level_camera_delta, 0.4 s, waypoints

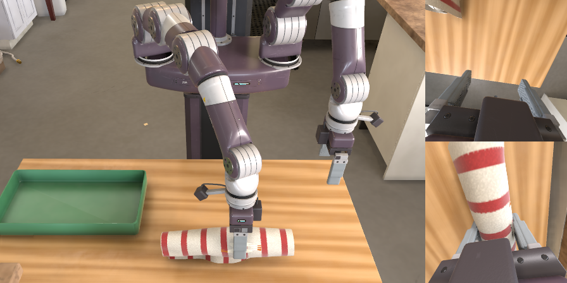R 70 764 570, 1 99 -17, -2 -17 -99, 60. L 298 669 735, 0 100 0, 2 0 100, 94. Base. Camera 1705, 1 63 78, 100 -1 0

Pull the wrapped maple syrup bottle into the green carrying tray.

R500440506500500501490 L500500500 B500500500
